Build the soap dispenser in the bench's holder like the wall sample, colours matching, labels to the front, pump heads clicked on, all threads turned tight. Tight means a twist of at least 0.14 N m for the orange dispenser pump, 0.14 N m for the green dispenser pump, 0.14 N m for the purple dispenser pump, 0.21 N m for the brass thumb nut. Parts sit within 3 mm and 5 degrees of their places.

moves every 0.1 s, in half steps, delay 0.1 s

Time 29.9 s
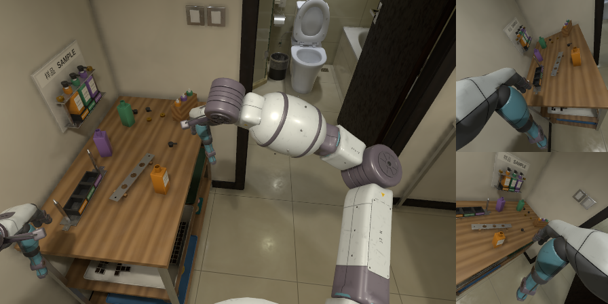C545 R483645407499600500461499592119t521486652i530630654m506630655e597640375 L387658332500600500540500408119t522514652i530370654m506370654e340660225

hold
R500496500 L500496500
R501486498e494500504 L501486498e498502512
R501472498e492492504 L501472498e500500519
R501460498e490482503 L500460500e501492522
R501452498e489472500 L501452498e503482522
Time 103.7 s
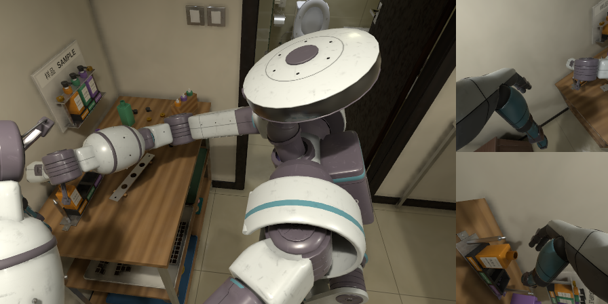C545 R353684412489576564401492492070t521513653i534603655m509604654e456676460 L398613319500600501598500480119t521514652i530370654m506370654e448637234

R513490588489446496500
R513494592488442493500
R513498594488442491500
R511498593488442491500
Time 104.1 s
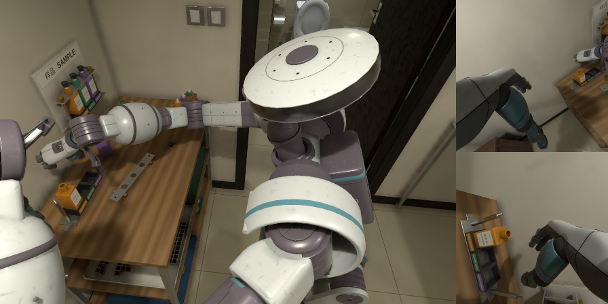C545 R354682428471581551410494457070t521513653i534603655m509604654e469676484 L398612320500600501598500480119t521514652i530370654m506370654e448638235

R511500593489442490500
R508498594489442490500
R508498596491442488500
R508498596491440488500
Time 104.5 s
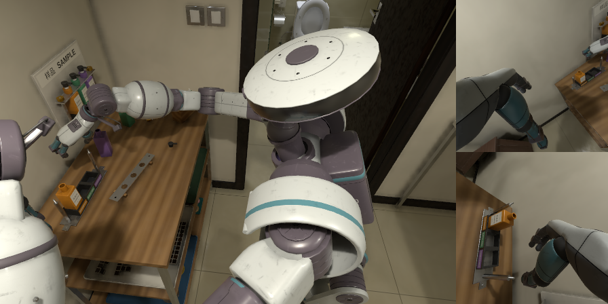C545 R356682445459586532433496426070t521513653i534603655m509604654e483672502 L398612320500600501598500480119t522514652i530370654m506370654e448638234

R506498596494440487500
R504498595494442487500
R505498593497442486500
R505500593498442487500
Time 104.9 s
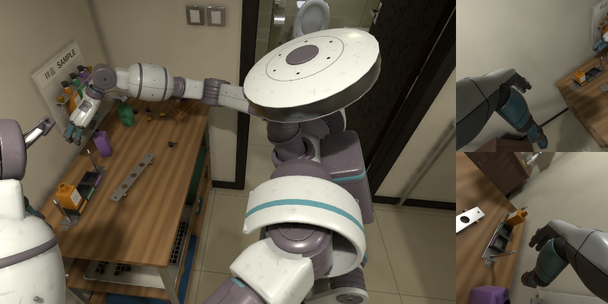C545 R358681463457590512468498405070t521513653i534603655m509604654e489666509 L398612320500600501598500480119t522514652i530370654m506370654e448637235

R502502588500442487500
R502508582503446486500
R503518567504456489500
R502532552503466491500
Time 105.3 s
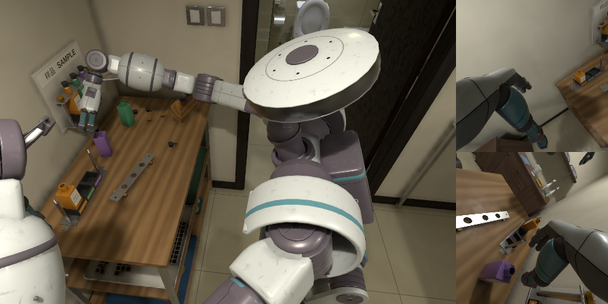C545 R359682480462593497506499400070t521513653i534603655m509604654e481659506 L398612320500600501598500480119t522514652i530370654m506370654e447637235

R502544535503478492500e473484480
R501546520e487496489
R500536506503498499500
R500522500
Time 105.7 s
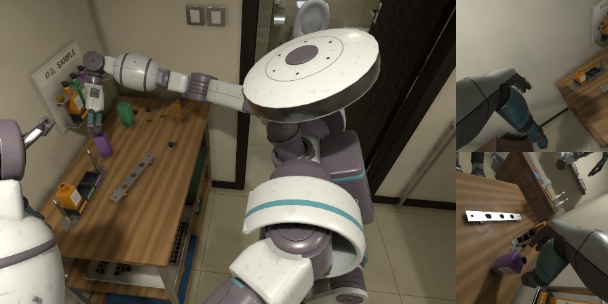C545 R359690486466594493519499402070t521513653i534603655m509604654e475656502 L398613320500600501598500480119t521514652i530370654m506370654e447637235

hold
hold
hold
R500500500e501490504
Re503476514
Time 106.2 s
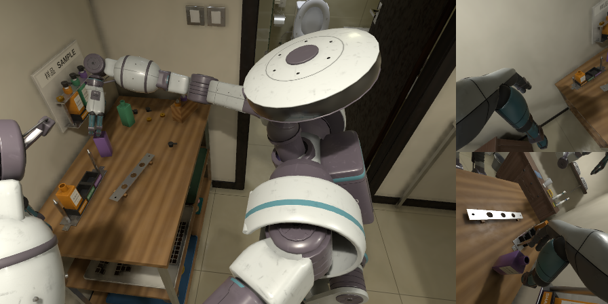C545 R359691485466594493519500402070t521513653i534603655m509604654e476657502 L398612320500600501598500480119t521514652i530370654m506370654e448637235

Re506464519
Re506462519
R500498500500500500500e505460517
Re503460514
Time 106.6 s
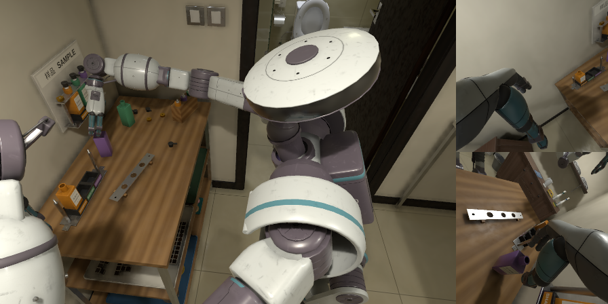C545 R359691485466594494519500402070t521513653i534603655m509604654e477651505 L398612320500600501598500480119t521514652i530370654m506370654e448637235

Re503460514
Re506460513
R502502501e502460511
Re501456509
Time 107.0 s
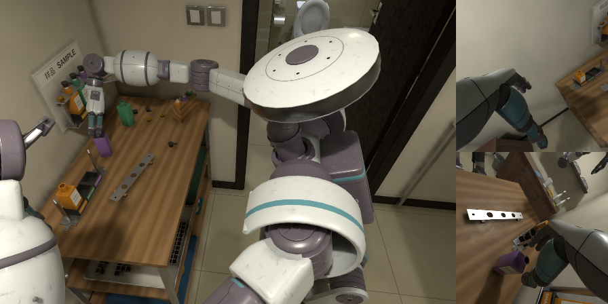C545 R359692485466594494519500402070t521513653i534603655m509604654e477643507 L398613319500600501598500480119t522514652i530370654m506370654e448638235

Re500458506
Re499460504
Re499468502
hold
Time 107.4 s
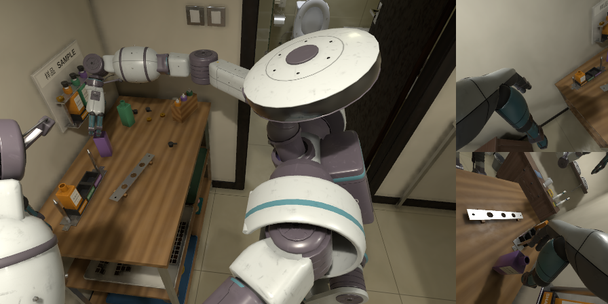C545 R359691485466594494519500402070t521513653i534603655m509604654e478635509 L398612320500600501598500480119t522514652i530370654m506370654e448637235

hold
hold
R500522500
R500544500
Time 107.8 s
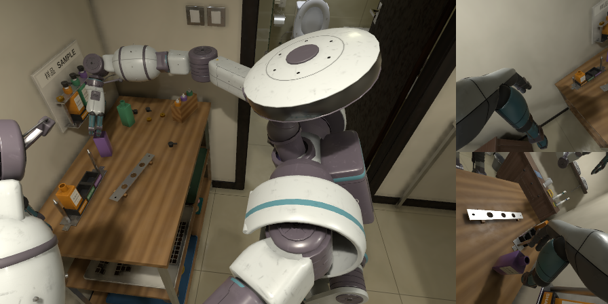C545 R359691485466594493519500402070t521513653i534603655m509604654e478633509 L398613320500600501598500480119t521514652i530370654m506370654e448637234

R500564500
R497562501e494524494
R500556500
R500544500500500500500
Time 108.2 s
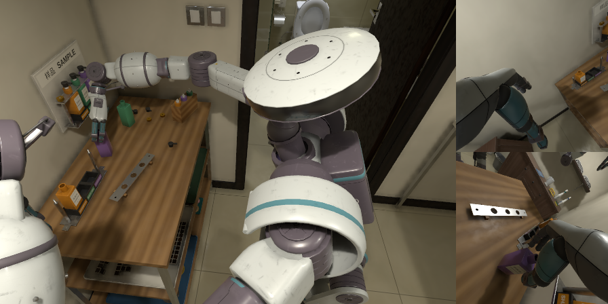C545 R359702485466594493519500402070t521513653i534603655m509604654e477638508 L398613320500600501598500480119t521514652i530370654m506370654e448637234

R503526499
hold
R500500500
hold
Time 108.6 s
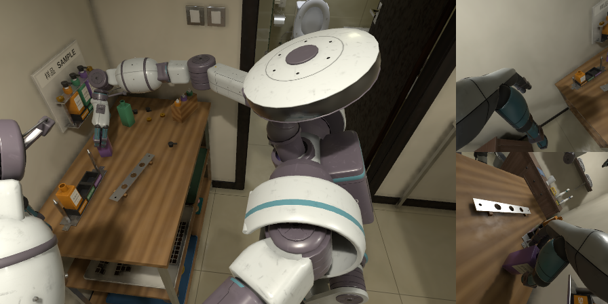C545 R359708485466594493520500402070t521513653i534603655m509604654e477640507 L398612320500600501598500480119t521514652i530370654m506370654e448637235

hold
Rt500504500i500497500m500497500
Rt500505500i500495500m500495500
Rm500495500
Rt500504500i500495500m500495500
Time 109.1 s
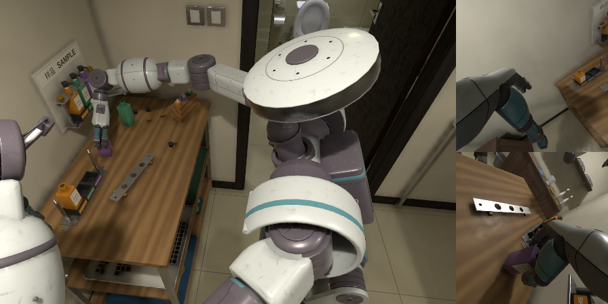C545 R359708485466594493519500402063t521516653i534599655m509600654e477640507 L398613320500600501598500480119t521514652i530370654m506370654e448637235

Rt500504500i500495500m500495500
Ri500494500m500495500
Rt500504500i500494500m500495500
Rt500504500i500494500m500495500
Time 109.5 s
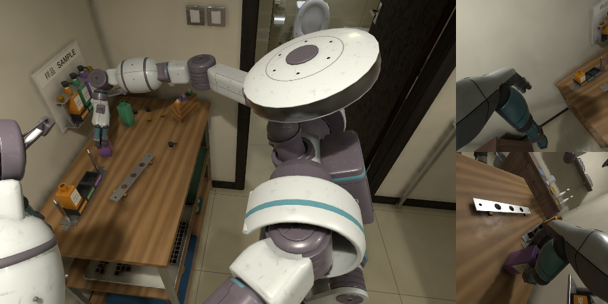C545 R359708485466594493519500402054t521520653i534594655m509595654e477640507 L398613320500600501598500480119t521514652i530370654m506370654e448637235

Rt500504500i500494500m500495500
Rt500499500i499499500m500495500
Rm500499500
Rt501507499i499496499m500499499
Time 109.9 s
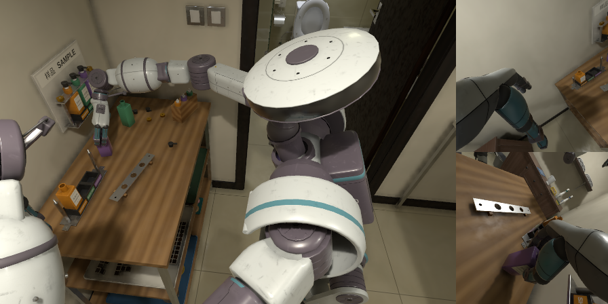C545 R359708485466594493519500402048t521521654i534589655m509589655e477640507 L398612320500600501598500480119t521514652i530370654m506370654e448637235

Rt501513498i500493498m500497498
Rt501517497i500491498m500494498
R500490500t501515498
R500470500
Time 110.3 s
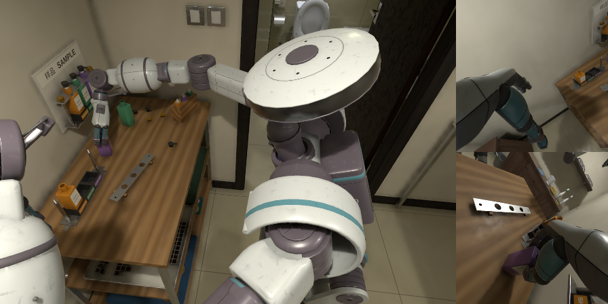C545 R359708485466594493519500402045t521523653i534588654m509589654e477641507 L398613320500600501598500480119t521514652i530370654m506370654e448637235

R500454500
R500446500e498472506
R501460498
R500478500
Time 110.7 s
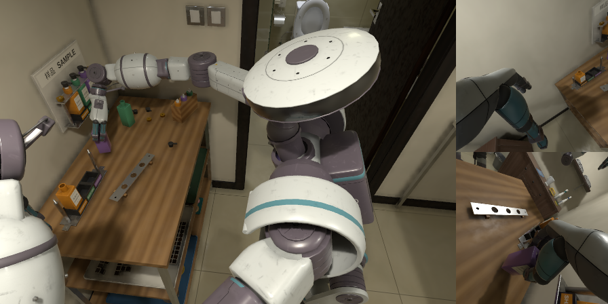C545 R359701485466594493519500402045t521523653i534588654m509589654e477637508 L398612320500600501598500480119t521514652i530370654m506370654e448637235

hold
R499500502
hold
R500494500
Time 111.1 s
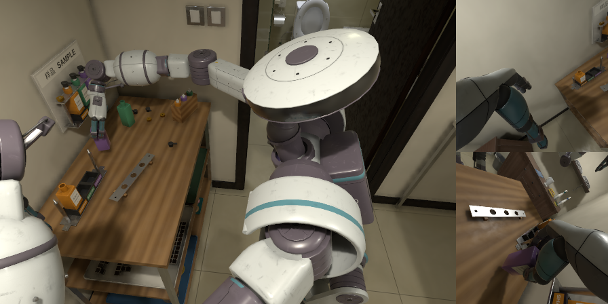C545 R359698485466594493519500402045t521523653i534588654m509589654e477636508 L398613320500600501598500480119t521514652i530370654m506370654e447638235

R501472498
R499446496500502500500
R499426491500508500500e513464511
R500422487500516500500e515458518
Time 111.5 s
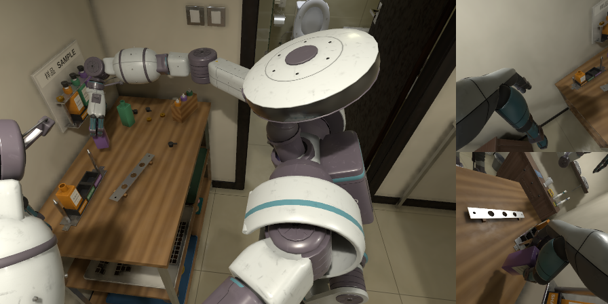C545 R359693485466594493519500402045t521523653i534588654m509589654e478634509 L398613320500600501598500480119t521514652i530370654m506370654e447638235

R501426479500524500500e525460524
R501438473500530500500e529468525
R499444468498534499500e532470524
R498452465498536499500e529470521
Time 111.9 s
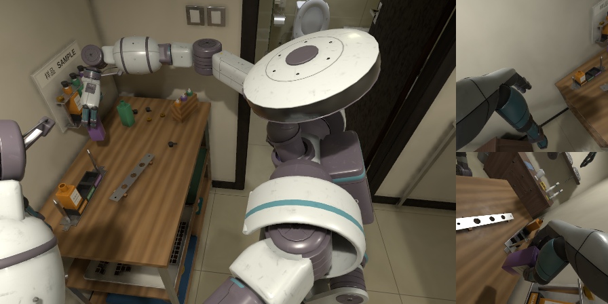C545 R359679482466594499504501400045t521523653i534588654m509589654e482626513 L398613320500600501598500480119t521514652i530370654m506370654e448637235

R498460459500544500500e532468522
R496458454499550502500t502515498i498491499e535458521
R499462451499556502500
R498468448499556502500
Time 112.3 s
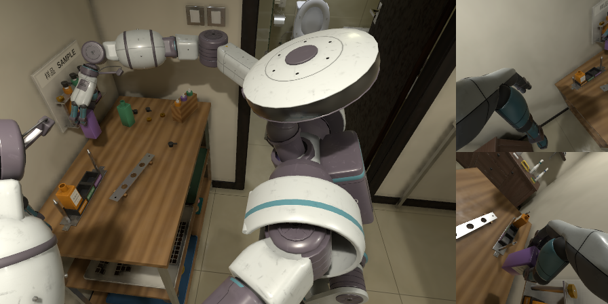C545 R358669473468594510470500405045t521523653i534589655m509589654e489616518 L398613320500600501598500480119t521514652i530370654m506370654e448637235

R498474446500556500500
R496476447500558500500
R494478447500558500500e492430480 Le500500500
R494480447499558502500
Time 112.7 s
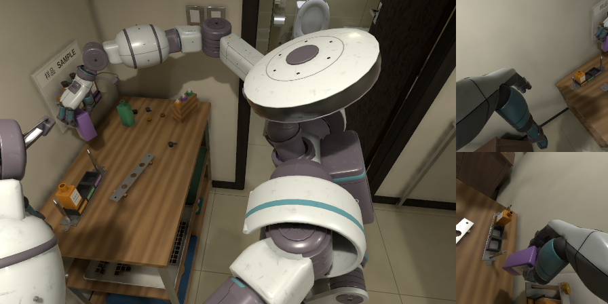C545 R358664464474594521439501421045t521523653i533589655m509589654e490608517 L398612320500600501598500480119t522514652i530370654m506370654e448637235

R496480445502558501500
R496482447502560501500
R493488449502560501500e455450448
R492496450502558501500e454458445
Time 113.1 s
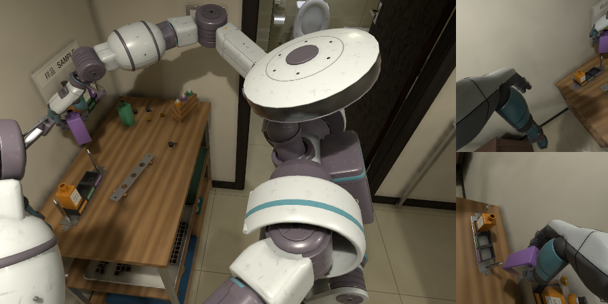C545 R358660454484594530413500451045t521523653i533589655m509589654e485596510 L398612320500600501598500480119t522514652i530370654m506370654e448637235

R493504455502554501500e452470444
R495510460502548501500e453482447
R495518466502540501500e458490453
R496526471500534500500e461494456
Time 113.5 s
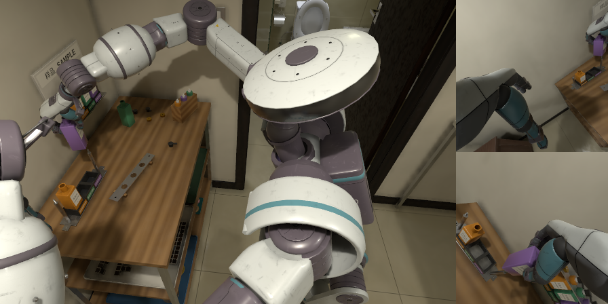C545 R357660445495594533401500486045t521523653i533589655m509589654e476590500 L398613319500600501598500480119t521514652i530370654m506370654e447638235

R497544478500528500500
R498560482501524498500
R498582487503516499500
R499596491502508501500e472540483
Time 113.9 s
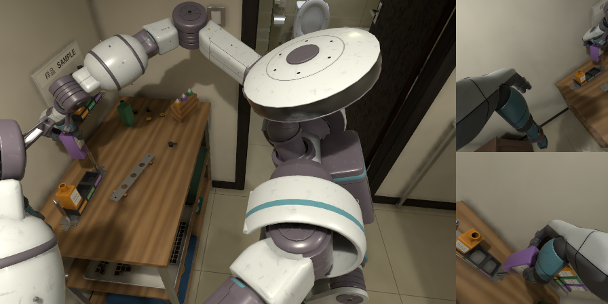C545 R357668440502594533400500507045t521523653i533589655m509589654e469591492 L398613319500600501598500480119t521514652i530370654m506370654e448637235

R501602498e479544493
R502594501e482540496
R503574499
R501550498
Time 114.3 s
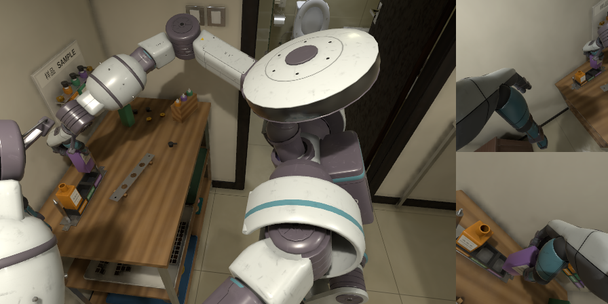C545 R356688439504594534401500511045t521523653i533589655m509589654e464599490 L398613320500600501598500480119t522514652i530370654m506370654e447638235

R501526498
R500512500
hold
hold
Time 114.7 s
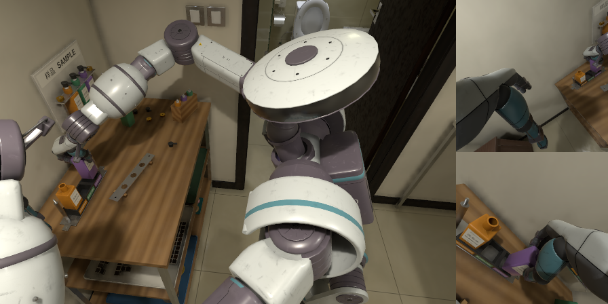C545 R356695439503594534401500511045t521523653i533589655m509589654e463603490 L398613320500600501598500480119t522514652i530370654m506370654e447638235

R499512497497502501500
R495526496495502502500
R497544497
R498550499e491524495
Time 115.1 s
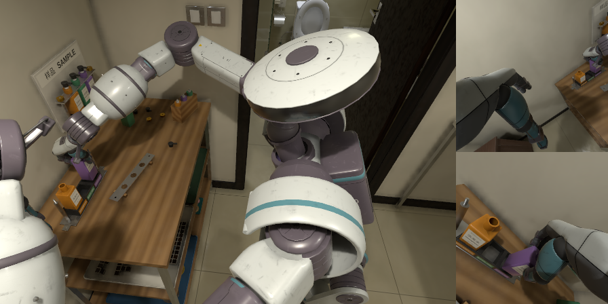C545 R356697439503595533401499512045t521523653i533589655m509589654e462605490 L398612319500600501598500480119t521514652i530370654m506370654e447638235

R500544500e490520492
R501532498e492514493
R503518499
hold
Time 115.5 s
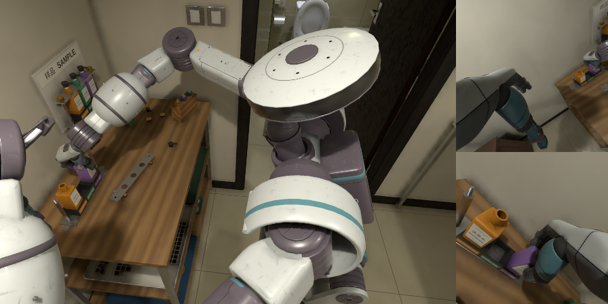C545 R356706439503595532401499512045t521523653i533589655m509589654e461609489 L398613320500600501598500480119t522514652i530370654m506370654e448637235

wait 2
R500502500t501511498i500493498m500496499
Rt500504500i500498500m500499500
Rt500499500i500501500m500501500
hold
Rt500499500i500501500m500501500
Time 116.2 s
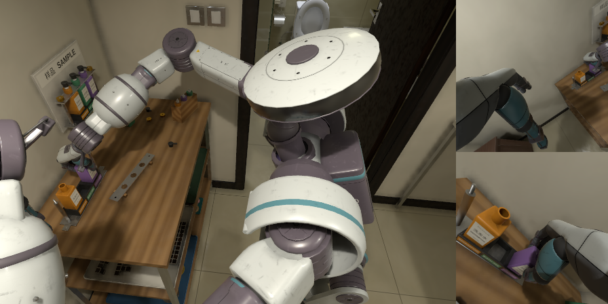C545 R356706438503595532401499512048t521521653i533590655m509591654e461610489 L398613320500600501598500480119t521514652i530370654m506370654e448637235

Ri500501500m500501500
Rt500497500i500503500m500503500
Rt501494500i500508500m500507500
Rt501492500i500511500m500509500
Rt500493500i500510499m500509500
Rt500496500m500506500
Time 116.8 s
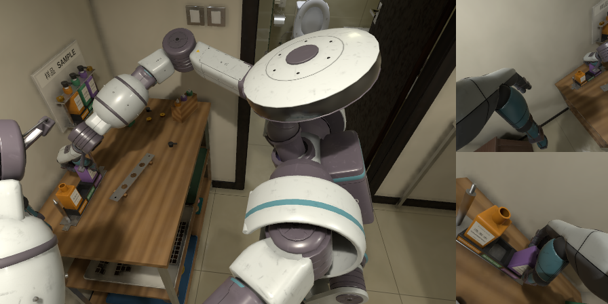C545 R356707438503595532401499512061t521516653i534598655m509597654e461610489 L398613320500600501598500480119t521514652i530370654m506370654e448637235

hold
hold
hold
R500494500
R500470500i500499500
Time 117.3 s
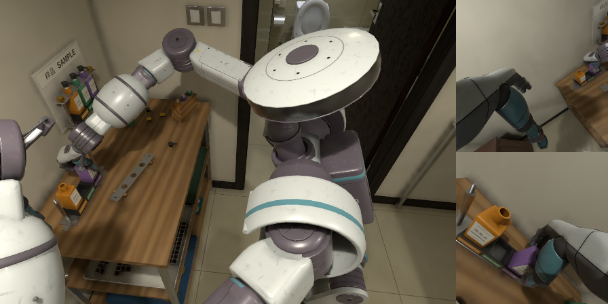C545 R356706438503595532401499512071t521512653i534604654m509603654e461610489 L398613320500600501598500480119t521514652i530370654m506370654e448637235

R500442500
R499418502e514456507
R499412502e517448506
R499420508500498500500e517458511
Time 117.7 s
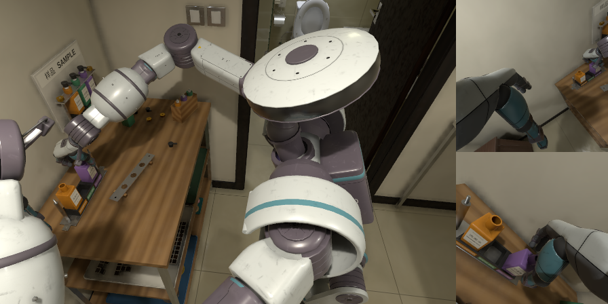C545 R356695439502595532401499512070t521512653i534603654m509603654e463602490 L398613320500600501598500480119t521514652i530370654m506370654e447638235

R502436518500494500500e527466520
R508458537498486499500
R509466558498478499500
R512476579498472499500
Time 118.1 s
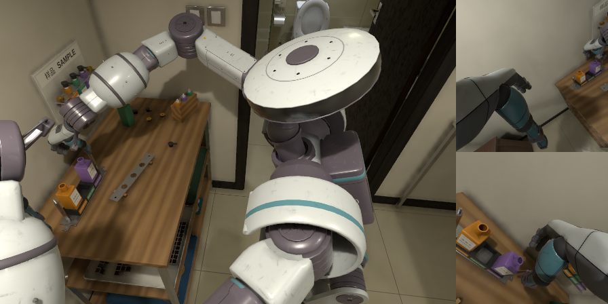C545 R356684442501595532400498507070t521512653i534603654m509603654e467598494 L398613319500600501598500480119t521514652i530370654m506370654e448637234

R517488593498466499500e570508572
R519496607496460499500e581508576
R520498616496456499500
R520498620496456499500
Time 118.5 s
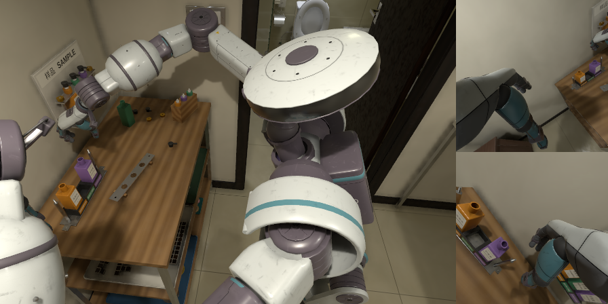C545 R359680459494595531401499484070t521512653i534603654m509603654e481599508 L398613320500600501598500480119t522514652i530370654m506370654e448638235

R520504620496456499500
R517502617496456499500e568534552
R516502614498458499500e555536541
R517500611498458499500e547560536 Le496504505
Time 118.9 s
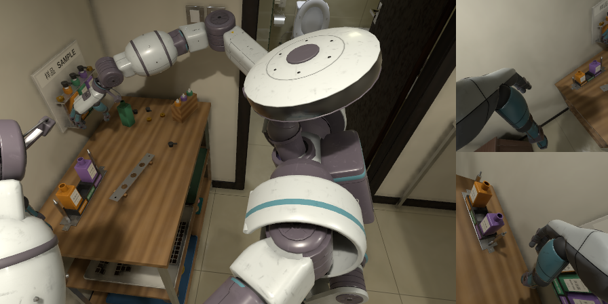C545 R363680483486596526411500455070t521512653i534603654m509603654e496605521 L398612320500600501598500480119t521514652i530370654m506370654e448637234

R519502613498458499500e536572530
R517500619498456499500
R518506621499456497500
R517500619499454497500
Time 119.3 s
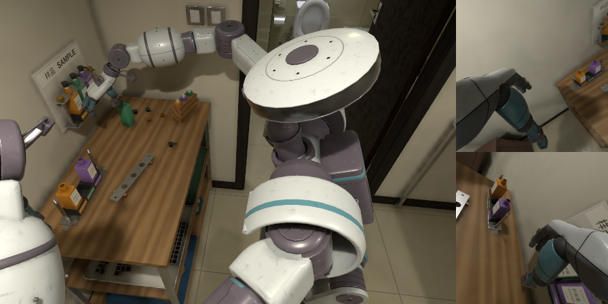C545 R366681508479596519430499428070t521512653i534603654m509603654e505620527 L398613320500600501598500480119t521514652i530370654m506370654e447638235

R517500619499454497500e471526485
R516508608499458497500
R512512596501464496500
R509526574501472496500
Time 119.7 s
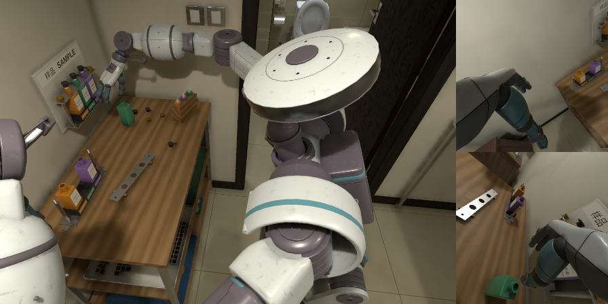C545 R369680528475596511452498412070t521512653i534603654m509603654e500624525 L398612320500600501598500480119t522514652i530370654m506370654e447638235

R506536553503480497500
R504546531503488497500
R502546513
R499532502
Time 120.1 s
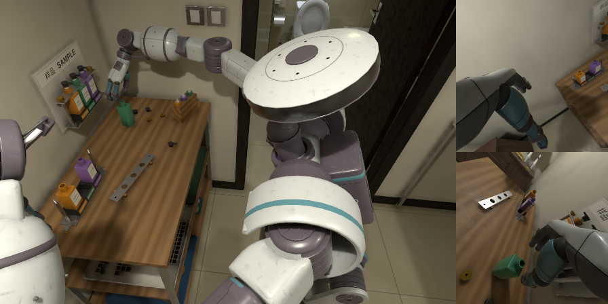C545 R371687540475596508466499406070t521512653i534603654m509603654e491629519 L398613320500600501598500480119t522514652i530370654m506370654e447638235

hold
hold
hold
hold
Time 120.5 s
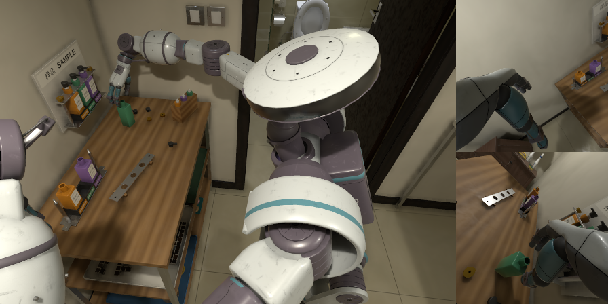C545 R371691540475597508466500406070t521512653i534603654m509603654e490631519 L398612320500600501598500480119t521514652i530370654m506370654e447638235

R500522500500504500500e505502504
R500546500500508500500e511512506 Le503496497
R502564501500510500500e506522506
R500562500
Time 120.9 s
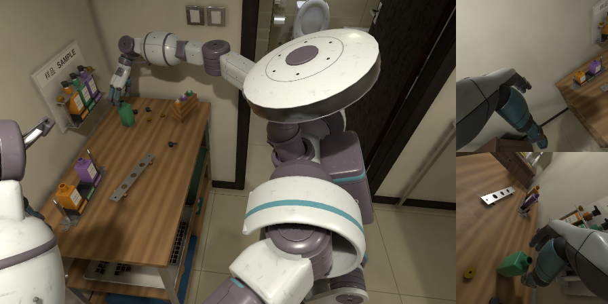C545 R371695540476597509464500407070t521512653i534603654m509603654e491632519 L398613319500600501598500480119t522514652i530370654m506370654e447638235

R501556498500504500500
R501546498
R501526498
R500510500
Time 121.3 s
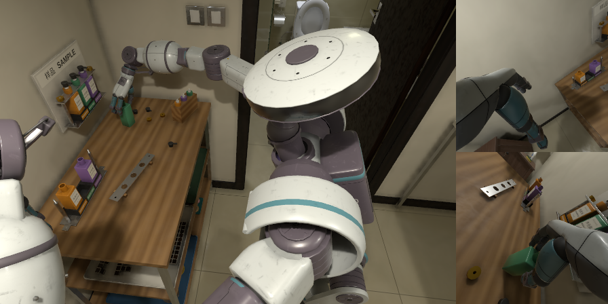C545 R371706540476597510461500408070t521512653i534603654m509603654e491637519 L398613320500600501598500480119t522514652i530370654m506370654e448637235

hold
hold
hold
Rt500504500i500496500m500497500
Rt500505500i500495500m500495500
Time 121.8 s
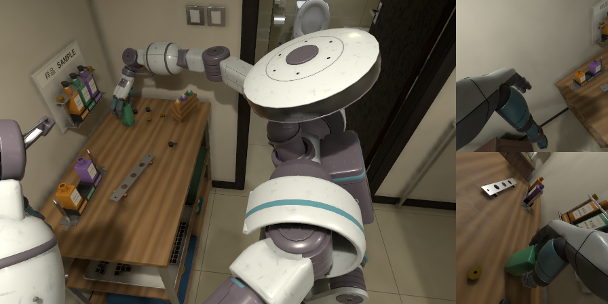C545 R371708540476597510461500408070t521512653i534603654m509603654e491637519 L398612320500600501598500480119t522514652i530370654m506370654e448637235

Ri500495500
Rt500504500i500495500m500495500
Rt500504500i500495500m500495500
Rt500504500i500495500m500495500
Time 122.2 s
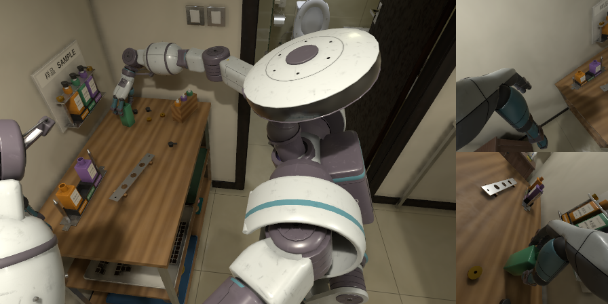C545 R371708540476597510461500408057t522518653i534595654m509596654e491637519 L398613320500600501598500480119t521514652i530370654m506370654e448637235

Rt500504500i500496500m500495500
Rt500504500i500496500m500495500
Rt500504500i500496500m500495500
Rt500504500i500496500m500495500
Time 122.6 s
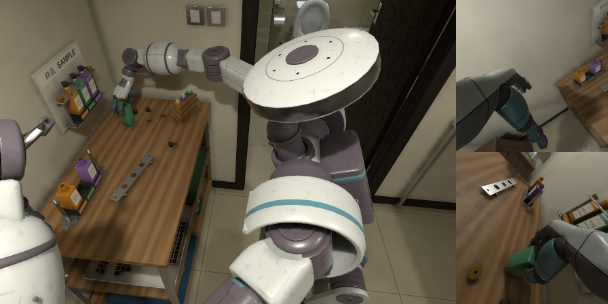C545 R371708540476597510461500408049t522522653i534591654m509591654e491637519 L398613320500600501598500480119t521514652i530370654m506370654e448637235

Rt500501500i500501500m500499500
Rt500507499i500499500m500498499
Rt500512498i500496499m500496498
Rt501515497i499493499m500494498
R500490500
